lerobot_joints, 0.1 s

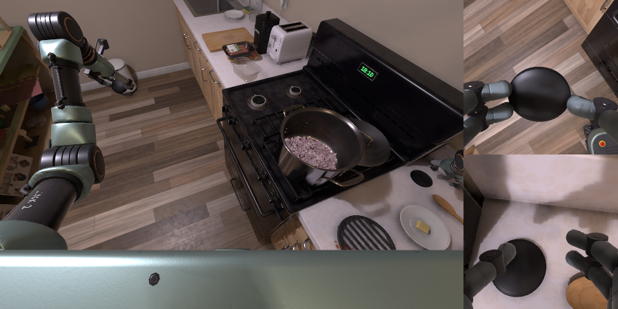R joints -4 66 66 37 -55 141, 415 -803 982, 21 -56 -80, -87 -48 11, 49, tips 0 -34 145, 12 33 146, -12 33 146. L joints 51 23 76 20 -104 68, 681 406 1178, 40 2 -91, -24 -96 -12, 48, tips 0 32 131, 12 -33 134, -12 -33 134. Torso joints 834. Base. Head 0 57. Camera 123 -1 1582, 54 0 -84, 0 -100 0
{"right_j1.pos": -3.8, "right_j2.pos": 66.0, "right_j3.pos": 66.4, "right_j4.pos": 36.8, "right_j5.pos": -55.1, "right_j6.pos": 140.7, "right_grip.pos": 39, "right_thumb_x.pos": 0.0, "right_thumb_y.pos": -33.7, "right_thumb_z.pos": 145.3, "right_index_x.pos": 11.5, "right_index_y.pos": 32.8, "right_index_z.pos": 146.4, "right_middle_x.pos": -11.5, "right_middle_y.pos": 32.8, "right_middle_z.pos": 146.4, "left_j1.pos": 51.3, "left_j2.pos": 22.8, "left_j3.pos": 75.7, "left_j4.pos": 19.9, "left_j5.pos": -103.9, "left_j6.pos": 68.4, "left_grip.pos": 38, "left_thumb_x.pos": 0.0, "left_thumb_y.pos": 32.3, "left_thumb_z.pos": 131.4, "left_index_x.pos": 11.5, "left_index_y.pos": -33.4, "left_index_z.pos": 133.5, "left_middle_x.pos": -11.5, "left_middle_y.pos": -32.8, "left_middle_z.pos": 134.0, "t1.pos": 834.5, "forward.pos": 0.0, "left.pos": 0.0, "turn_left.pos": 0.0, "pan.pos": 0.0, "tilt.pos": 57.2}

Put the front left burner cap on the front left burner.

{"right_j1.pos": 7.9, "right_j2.pos": 58.9, "right_j3.pos": 56.8, "right_j4.pos": 30.3, "right_j5.pos": -55.1, "right_j6.pos": 132.6, "right_grip.pos": 39, "right_thumb_x.pos": 0.0, "right_thumb_y.pos": -33.7, "right_thumb_z.pos": 145.4, "right_index_x.pos": 11.5, "right_index_y.pos": 33.2, "right_index_z.pos": 146.5, "right_middle_x.pos": -11.5, "right_middle_y.pos": 33.2, "right_middle_z.pos": 146.5, "left_j1.pos": 51.4, "left_j2.pos": 22.7, "left_j3.pos": 75.6, "left_j4.pos": 19.8, "left_j5.pos": -103.9, "left_j6.pos": 68.4, "left_grip.pos": 27, "left_thumb_x.pos": 0.0, "left_thumb_y.pos": 11.9, "left_thumb_z.pos": 120.2, "left_index_x.pos": 11.5, "left_index_y.pos": -15.9, "left_index_z.pos": 127.2, "left_middle_x.pos": -11.5, "left_middle_y.pos": -15.5, "left_middle_z.pos": 128.0, "t1.pos": 834.5, "forward.pos": 0.0, "left.pos": 0.0, "turn_left.pos": 0.0, "pan.pos": 0.1, "tilt.pos": 57.2}
